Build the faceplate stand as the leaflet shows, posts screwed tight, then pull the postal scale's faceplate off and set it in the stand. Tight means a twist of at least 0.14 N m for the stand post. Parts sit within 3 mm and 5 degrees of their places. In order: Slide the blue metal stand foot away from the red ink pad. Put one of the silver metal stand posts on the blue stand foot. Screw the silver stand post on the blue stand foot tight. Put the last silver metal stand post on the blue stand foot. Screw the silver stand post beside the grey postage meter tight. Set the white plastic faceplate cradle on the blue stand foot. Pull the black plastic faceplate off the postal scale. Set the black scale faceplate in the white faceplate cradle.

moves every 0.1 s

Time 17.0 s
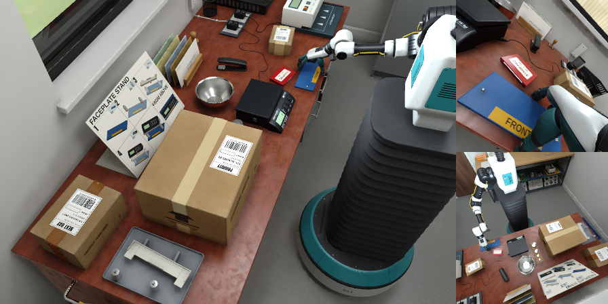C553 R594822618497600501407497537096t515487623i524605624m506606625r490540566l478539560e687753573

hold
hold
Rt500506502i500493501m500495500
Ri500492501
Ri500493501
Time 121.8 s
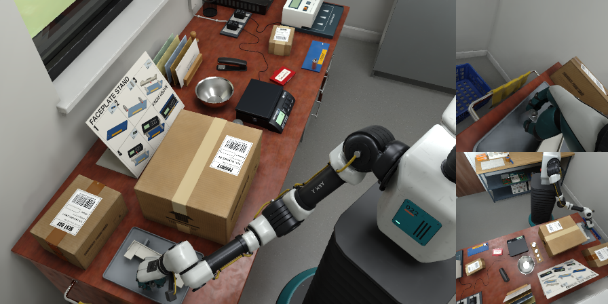C553 R438815356500600500400500504017t515531624i524563626m506564625r490540564l479539558e536760387

R501487500i498487496m499487495r500500497
R501475500t502522492l500500498
R502460500r500500497l500500498
R502450501501497499500
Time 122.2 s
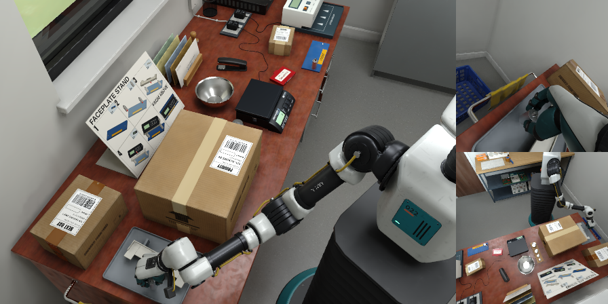C553 R438807356500600500400500504017t515531624i524563626m506563625r490540561l479540555e536760389

R505449504503488495500r500501497l500501498
R508454508504478491500
R511463510505471490500m500488495r500501498l500501498
R512469510505467490500
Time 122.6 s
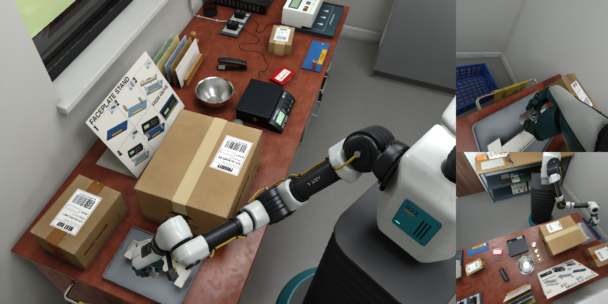C553 R441789359508600506403509480017t515531624i524563626m506563625r490541558l478541553e531757396

R513473509505465490500r500501498l500501498
R513474508504465490500
R513476508502465491500
R513475508501464493500r499502499
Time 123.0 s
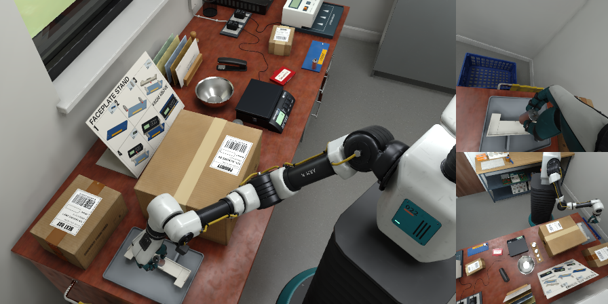C553 R445781363515598516421522443017t515531624i524563626m506563625r490542556l478542551e524750404

R513476509499465494500
R514476509498465495500
R514477509497465495500
R514476508496464496500
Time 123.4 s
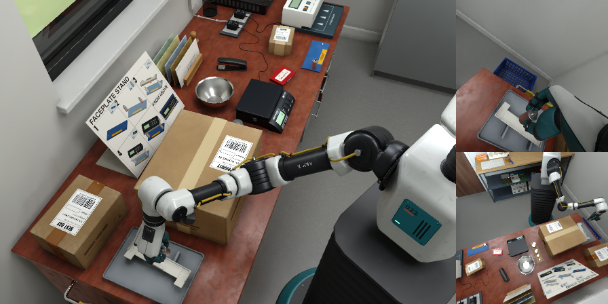C553 R451771367512597523465525410017t515531624i524563626m506563625r490543556l478542551e519743411

R513477509494464497500
R513477509492465498500
R514477509490466498500
R514477510489466499500
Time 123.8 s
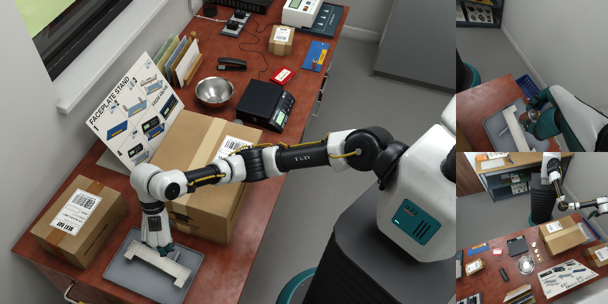C553 R455762370504598517512517402017t515531624i524563626m506563625r490543556l478542551e515736417

R513478510488467500500
R512479509488470500500
R510483507490477499500
R507488505493484499500
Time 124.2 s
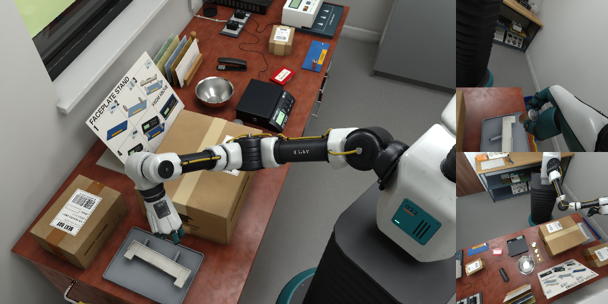C553 R459755373500600503551502414017t515531624i524563626m506563625r490543556l478542551e513730421

R505493502496491500500
hold
R502498500
hold
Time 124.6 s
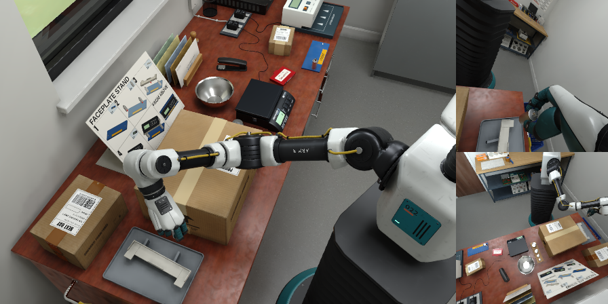C553 R460754373500600499557499418017t515531624i524563626m506563625r490543556l478542551e513729422

hold
Rt501522493 B499499499
B497497497
B493494493
B488491489
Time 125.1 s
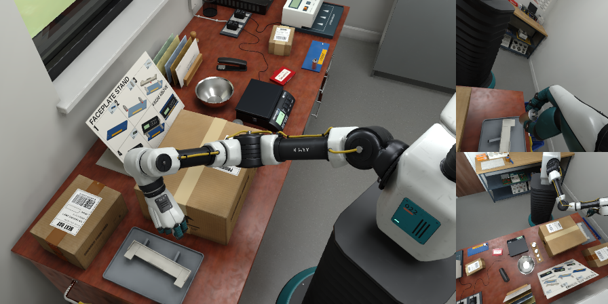C553 R460754376500600499556500417017t514531625i524562625m506563625r490543556l478542551e513729424

B484488485
B480485481
B476482477
B473479475
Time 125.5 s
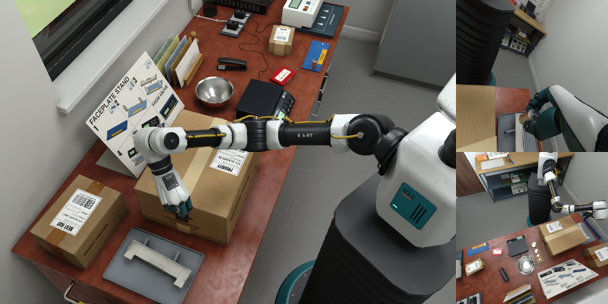C553 R463754394500600499552500415017t514531625i524562625m506563625r490543556l478542551e519728440

B470477472
B468475469
B466474467
B463472465
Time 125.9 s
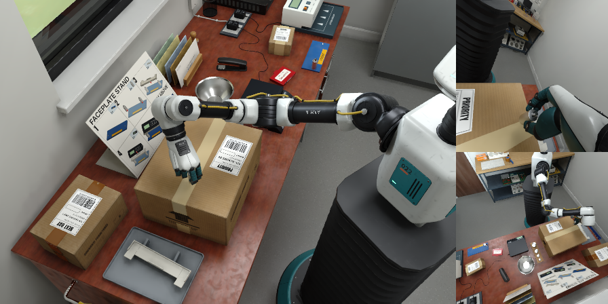C553 R470754423500600499544499410017t514531625i524562625m506563625r490543556l478542551e529729464

B462472464
B460471463
B460470462
B460470462
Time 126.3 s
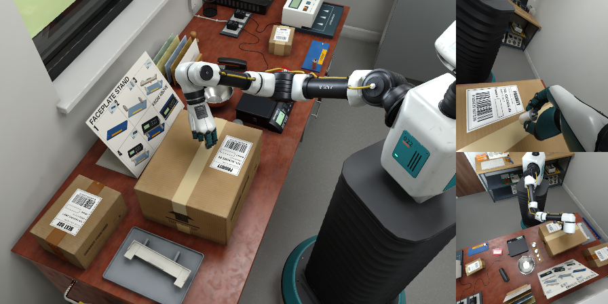C553 R481754458500600499535499406017t514531625i524562625m506563625r490543556l478542551e544729491

B460470462
B461471464
B463472465
B466474467
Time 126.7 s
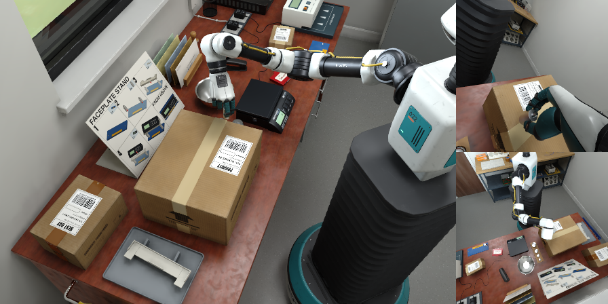C553 R497754491499600499525499403017t514531625i524562625m506563625r490543556l478542551e562729517

B467475468
B470477471
B472479474
B476481477
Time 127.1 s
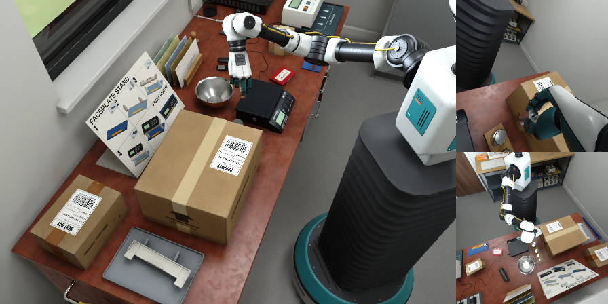C553 R511754516499600499516499401017t514531625i524562625m506563625r490543556l478542551e579729537

B479484480
B483487484
B487490488
B492493492
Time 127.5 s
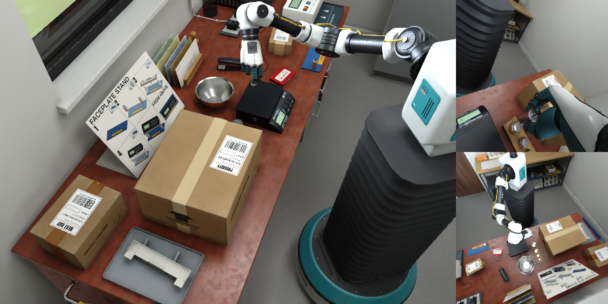C553 R521754531499600499511499401017t514531625i524562625m506563625r490543556l478542551e590729548

B496497496
B498498498
B498496496
B497492493
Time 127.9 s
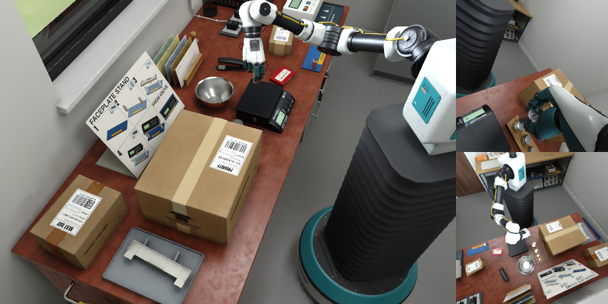C553 R522754533499600500510500401017t514531625i524562625m506563625r490543556l478542551e592729550

B495488490
B493483487
B491479484
B489475480
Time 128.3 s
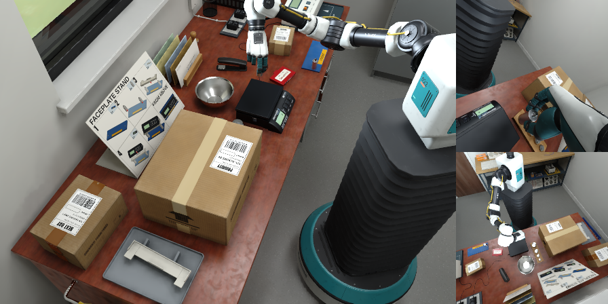C553 R527754545499600499507499400017t514531625i524562625m506563625r490543556l478542551e597728560

B487472477
B486469475
B485466473
B484464471
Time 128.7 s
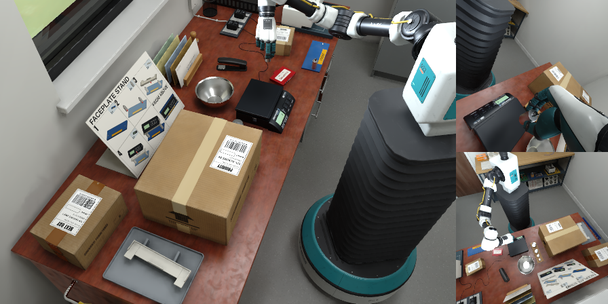C553 R537754567499600499500499400017t514531625i524562625m506563625r490543556l478542551e607729577

Rt502523492 B483462468
B482460467
B482459467
B481458466
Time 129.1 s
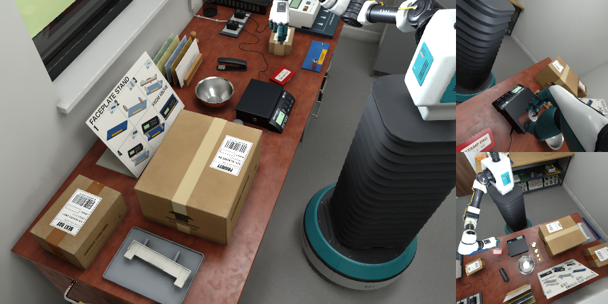C553 R550754592499600500491499400017t514531625i524562625m506563625r490543556l478542551e623729598

B481458466
B480458465
B481459466
B481459466
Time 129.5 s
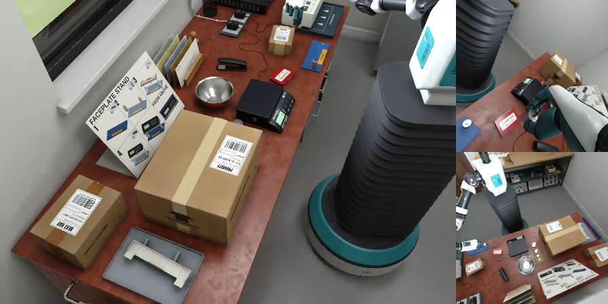C553 R571754623499600500480499402017t514531625i524562625m506563625r490543556l478542551e642729619

B483461468
B483462469
B485465472
B485467473
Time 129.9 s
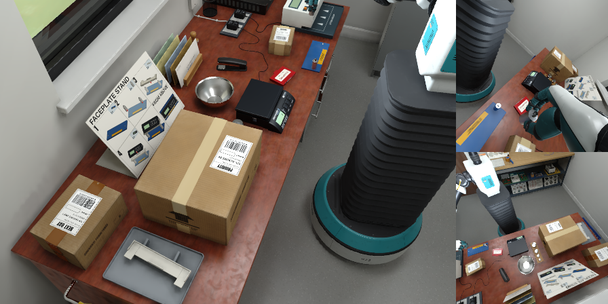C553 R591754647499600500472499404017t514531625i524562625m506563625r490543556l478542551e661729636

B487471476
B488473478
B490476481
B492481485
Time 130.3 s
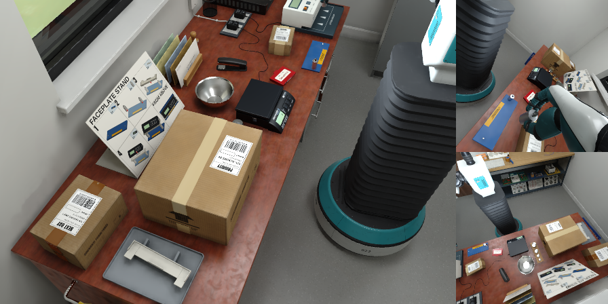C553 R604754661499600500466499406017t514531625i524562625m506563625r490543556l478542551e675729647

B493485488
B495489491
B497493494
hold
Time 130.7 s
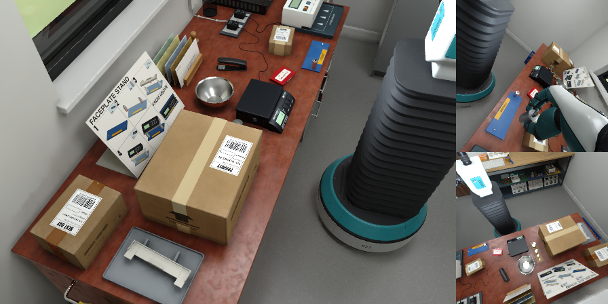C553 R613754669499600500463499407017t514531625i524562625m506563625r490543556l478542551e682729652

hold
hold
hold
hold
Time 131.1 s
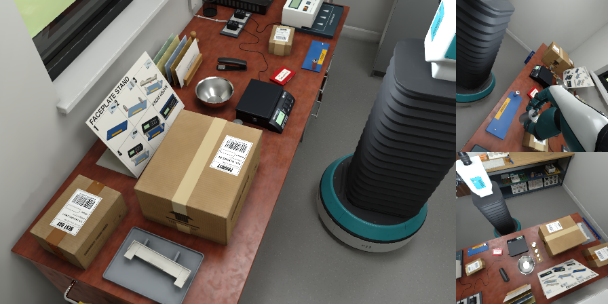C553 R613754669499600500463500407017t514531625i524562625m506563625r490543556l478542551e682729652

R502500499
R502508499
R502518498
R502527498
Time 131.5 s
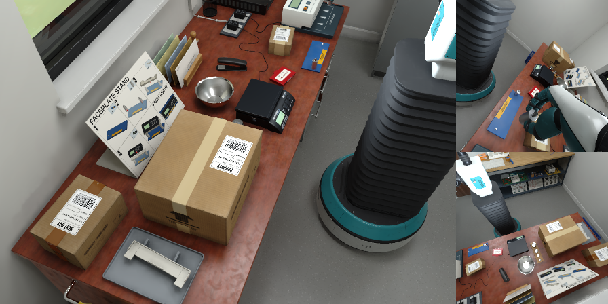C553 R613758669499600500463499407017t514531625i524562625m506563625r490543556l478542551e683730651

R502531498
R502534498
R502534498
R503534499
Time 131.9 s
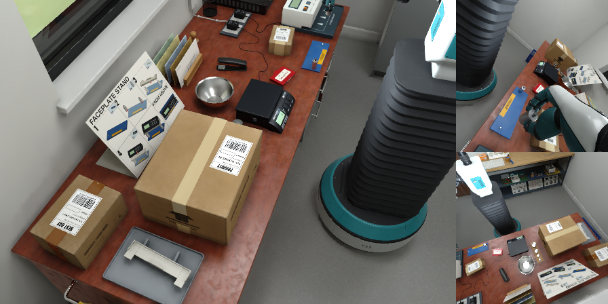C553 R614770669499600500463499407017t514531625i524562625m506563625r490543556l478542551e684735648

R503534499501499500500
R503534498
R502534498
R502534499500500500500
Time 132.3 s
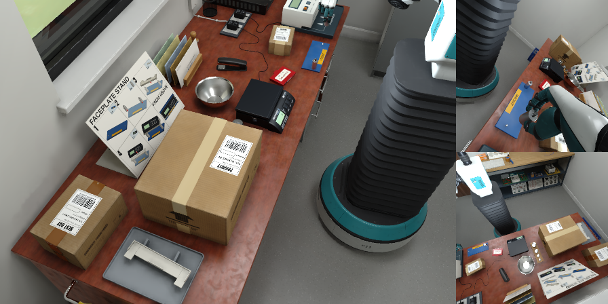C553 R615784669500600500464500407017t514531625i524562625m506563625r490543556l478542551e683740645

R502534499
R502533498
R503533498
R503528498
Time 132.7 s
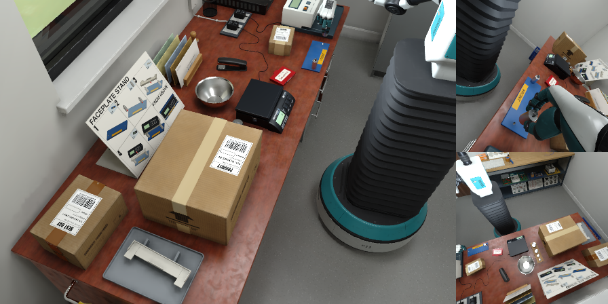C553 R615801669500600499464499407017t514531625i524562625m506563625r490543556l478542551e679744640

R502521499t503523492
R501510499
hold
hold
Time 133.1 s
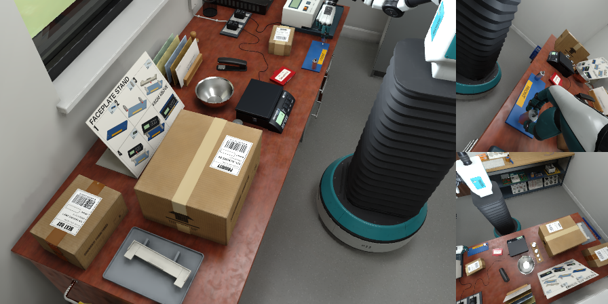C553 R616807669499600500464499407017t514531625i524562625m506563625r490543556l478542551e677746639

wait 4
R501497499
hold
hold
hold
R501499499
R500500499
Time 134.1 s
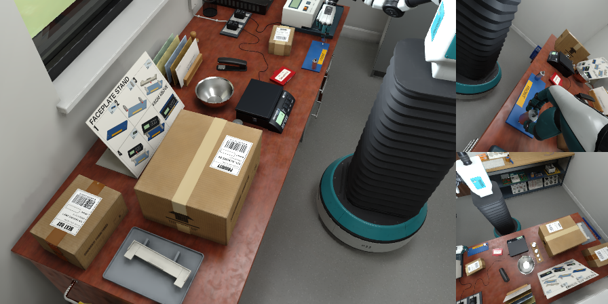C553 R616807669500600500464500407017t515531625i524562625m506563625r490543556l478542551e677746639

R500501499
R500501498
R500501498
R500501499
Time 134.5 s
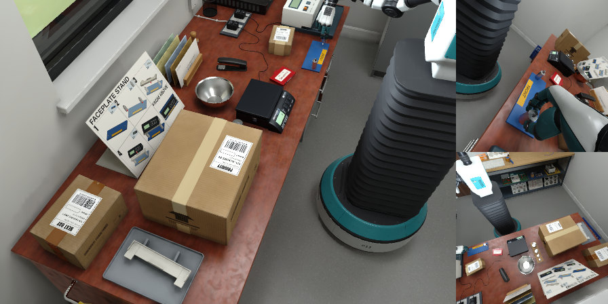C553 R615808669500600500464500407017t515531625i524562625m506563625r490543556l478542551e676746638

R500500499
R501500499
R501500498500502500500
R501500498500507500500
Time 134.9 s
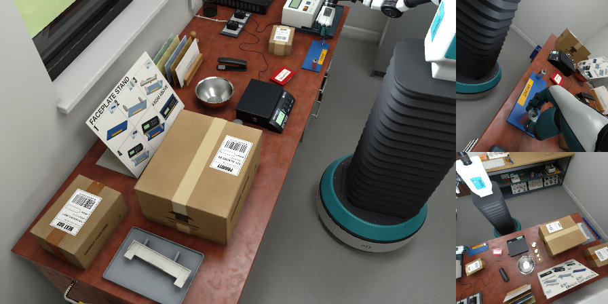C553 R615809669500600500463500407017t515531625i524562625m506563625r490543556l478542551e676746638

R501500499500513500500
R501500499501519500500
R501500499501526500500
R501501498500532500500
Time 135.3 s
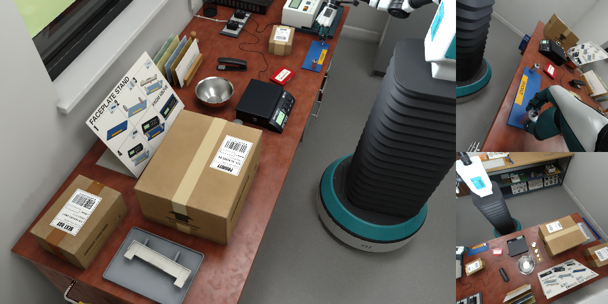C553 R615810669500600500445500416017t515531625i524562625m506563625r490543556l478542551e686748639

R501501499500537500500
R501501499500540501500
R501500499500542501500
R500500498500543501500
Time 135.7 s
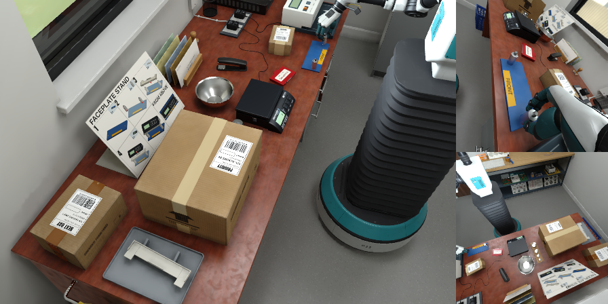C553 R616811669501600500408501461017t515531625i524562625m506563625r490543556l478542551e703748639

R500501498500543500500
R500501498500542500500
R500501499501543500500
R500502499501543500500
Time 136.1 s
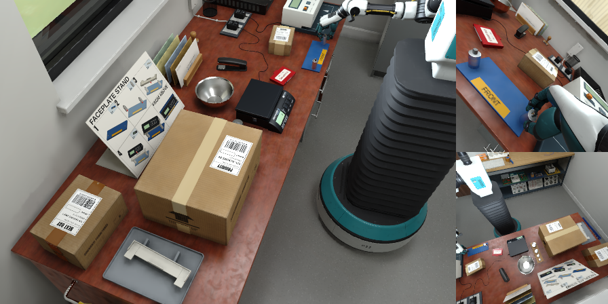C553 R615812669500600499402500519017t515531625i524562625m506562625r490543556l478542551e712753633

R500501499501543500500
R500501499501544500500
R500501499501544499500
R500502499501544499500
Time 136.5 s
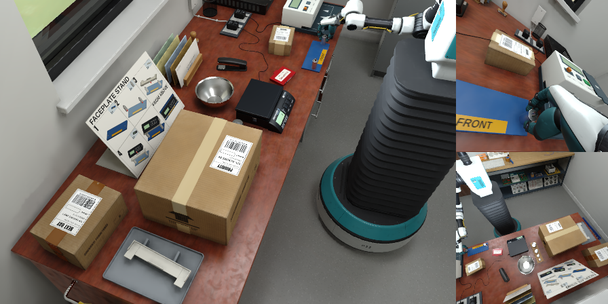C553 R615813669499600499424500565017t514531625i524562625m506563625r490543556l478542551e707763619

R500502499500543499500
R500502499500543499500
R501502499500543499500
R501502499500544499500
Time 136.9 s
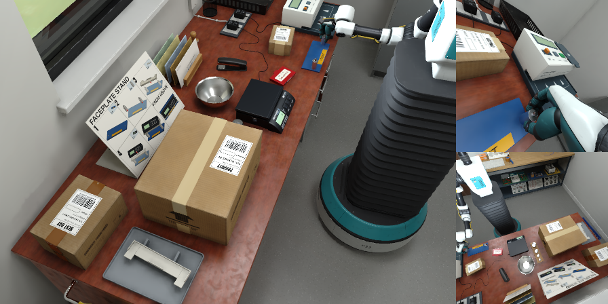C553 R615813669499600500474500597017t514531625i524562625m506562625r490543556l478542551e693769609

R501502499500544498500
R501502499500543498500
R501501499500543498500
R501501499499543499500
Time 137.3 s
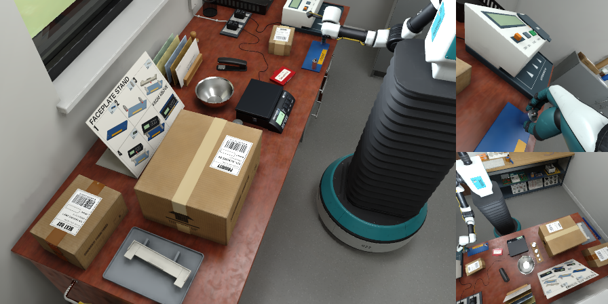C553 R615813669499600500540500592017t514530625i524562625m506562625r490543556l478542551e676767606

R501502499499543499500m499490496
R501501498499541499500
R501501498499539499500
R501501498499534499500
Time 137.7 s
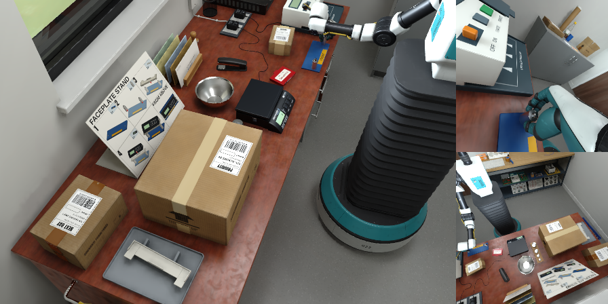C553 R615813669499600500583501556017t514530625i524562625m505562625r490543556l478542551e661759609

R502500498499529499500
R502500498499522499500
R502500498499516499500
R501499498500509499500
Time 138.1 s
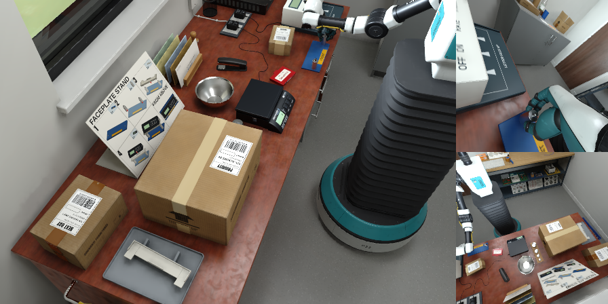C553 R615813669499600500596501528017t514530625i524562625m505562625r490543556l478542551e653753613

R501499498500504499500
hold
hold
R501498499500500500500
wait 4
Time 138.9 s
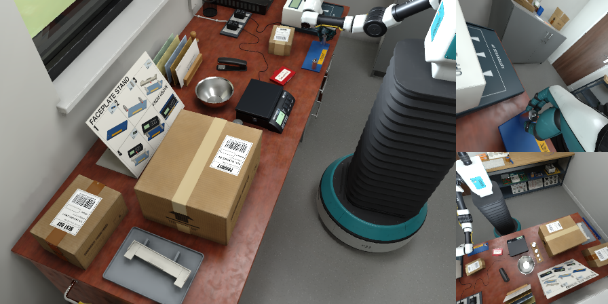C553 R615813669500600501597500523018t514530625i524562625m505563625r490543556l478542551e652752613

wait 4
Rt502514496i499494498m500495498
Rt500501500i500499500m500499500
Rt500498500i500502500m500502500
Rt500496500i500504500m500504500
Rt501492500i500509500m500509500r500499502l500499501
Rt501490499i500510500m501511500r500498504l501498503
Rt501494499i500507500m501507500r501496505l501498506
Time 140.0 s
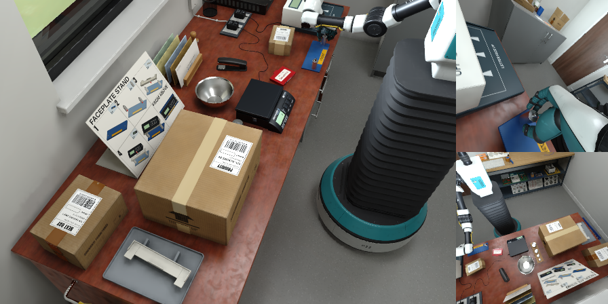C553 R615813669500600501597500523033t514522625i524570626m505571625r490542557l478541552e652752613

Rm501502500r500498506l501499504
Rt501501500r500499503
Rr500500502l500500502
R501498498499494501500r500500502
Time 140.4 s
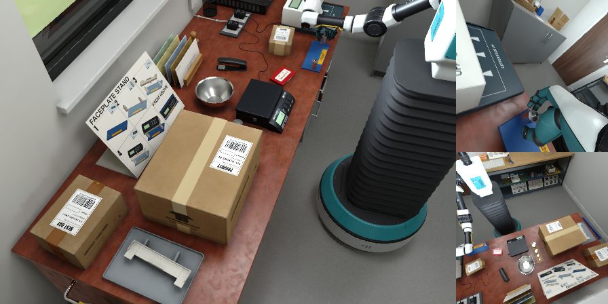C553 R615813669500600501597500523038t515520624i524573625m506573625r490540562l479540556e652752613

R502499498497483503500
R504500498496468506500r500500502l500500502
R504499500494454509500r500500502
R503499501492444510500
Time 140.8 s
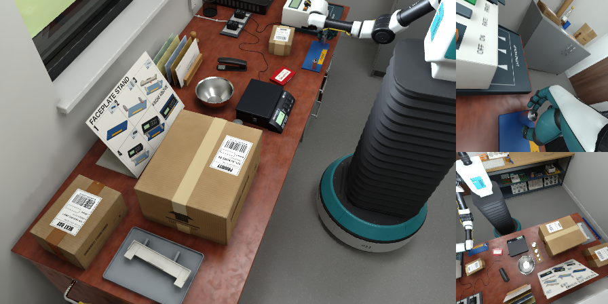C553 R616813669495600495586507551038t515521624i524573625m506573625r490540564l478540558e665761611

R500498502490440509500l501499501
R498499502488438507500
R497499502486438504500
R496499502487437501500
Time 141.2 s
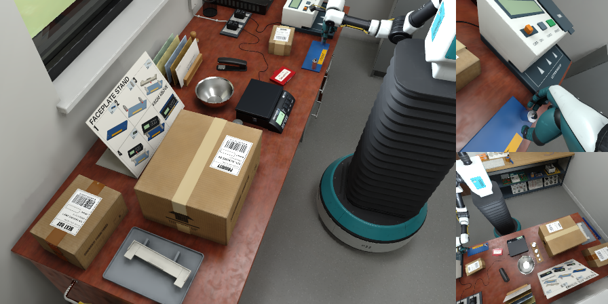C553 R616813669496597475519525595038t515521624i524573625m506573625r490540566l479539560e684764617

R495498500492439500500
R495498498496441500500
R496498496498440501500
R497498496499441501500
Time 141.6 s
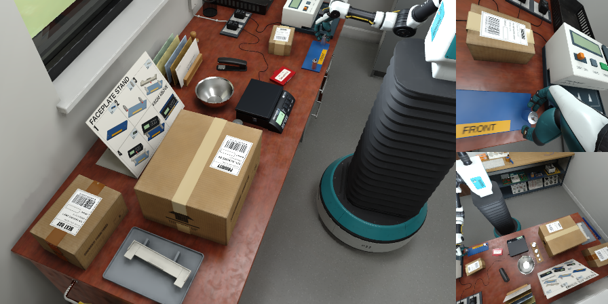C553 R615813669524594474435535568038t515521624i524573625m506573625r490540566l479539560e689760624

R498498496500442501500
R499499496500443501500
R500499496500443501500
R501498495499443501500
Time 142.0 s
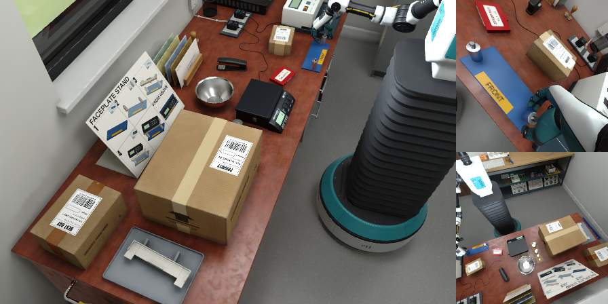C553 R615813669534594496407535510038t515521624i524573625m506573625r490540566l479539560e688757628

R501498495500442500500
R502498495500440501500
R503498495500441501500
R504498496500440500500
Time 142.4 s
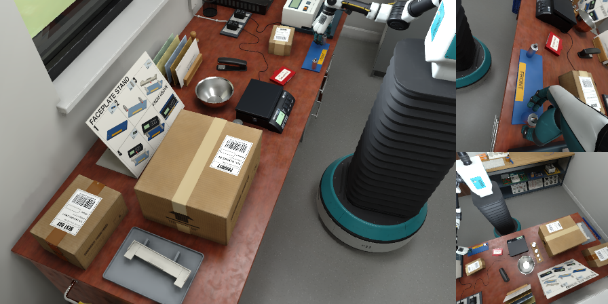C553 R615813668524594524435534432038t515521624i524573625m506573625r490540566l479539560e682755629

R504498497500440500500
R504498498499438500500
R505498499500445500500
R504498499500455500500
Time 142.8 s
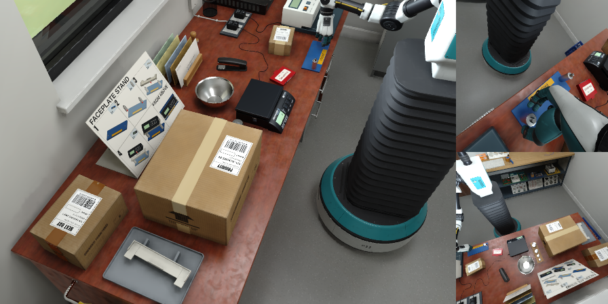C553 R615813668501594533498533406038t515521624i524573625m506573625r490540566l479539560e674755627

R503498499500471500500
R501498499500486500500
hold
hold
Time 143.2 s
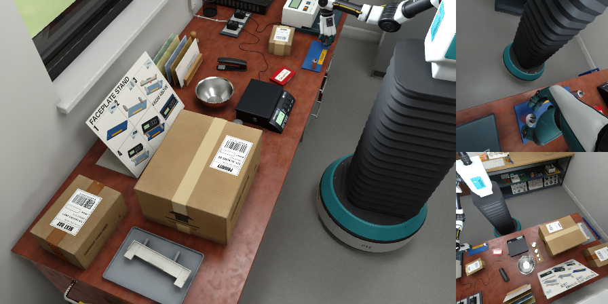C553 R616813668489594532530533411038t515521624i524573625m506573625r490540566l479539560e672755626

hold
Rt500505500i500495500m500495500
hold
Ri500495500m500495500
R501498499t500499500i500495500m500495500
